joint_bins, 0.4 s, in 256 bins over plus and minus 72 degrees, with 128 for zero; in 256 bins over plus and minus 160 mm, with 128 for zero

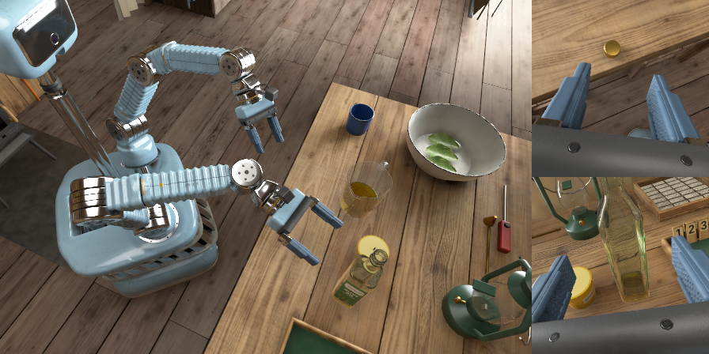R joints 3 -13 -7 103 -93 49 -100, 447 -568 208, 52 -81 -27, -84 -55 0, 94. L joints -53 37 -5 54 9 68 150, 448 -247 174, 16 -64 -75, -97 -24 -1, 56. Torso joints 252. Camera 209 -764 869, 23 50 -84, 93 -37 3

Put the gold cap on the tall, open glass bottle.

128 128 128 128 127 127 129 255 125 149 125 112 126 128 136 152 128
